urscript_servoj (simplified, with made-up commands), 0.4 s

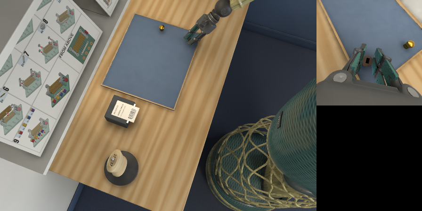R joints 67 86 78 113 104 17 -39, 617 -436 43, 51 50 -70, 70 -71 1, 26. Torso joints 712. Base. Camera 527 401 1369, 10 -31 -95, -95 -30 0
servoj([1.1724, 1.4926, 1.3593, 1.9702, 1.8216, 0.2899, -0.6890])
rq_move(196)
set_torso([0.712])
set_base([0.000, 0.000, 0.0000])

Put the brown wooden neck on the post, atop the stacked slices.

servoj([1.2441, 1.5181, 1.3798, 2.0380, 1.7194, 0.3701, -0.5478])
rq_move(217)
